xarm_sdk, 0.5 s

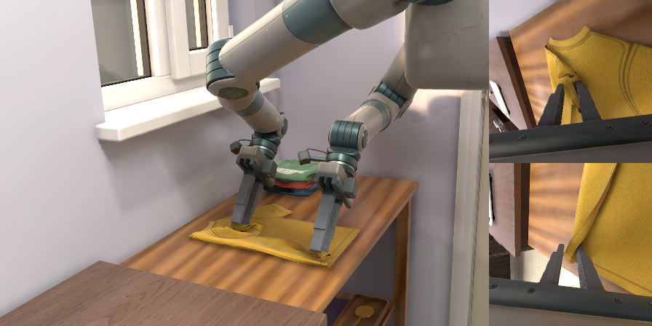R 294 67 810, 0 67 -74, 0 -74 -67, 26. L 517 -1 810, 0 67 -74, 0 -74 -67, 26. Base. Camera -99 1024 1285, 48 -83 -27, -87 -49 -5
right.set_servo_cartesian([294.1, 67.3, 809.7, -137.9, -0.3, 0.0])
right.set_gripper_position(175)
left.set_servo_cartesian([516.9, -1.5, 809.7, -138.0, 0.0, 0.1])
left.set_gripper_position(172)
base.move(0.0, 0.0, 0.0)

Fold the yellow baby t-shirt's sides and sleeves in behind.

right.set_servo_cartesian([294.5, 57.0, 809.0, -140.1, -0.2, 0.0])
left.set_servo_cartesian([516.8, -13.0, 809.1, -140.0, -0.1, 0.1])
base.move(0.1, 0.0, 0.0)
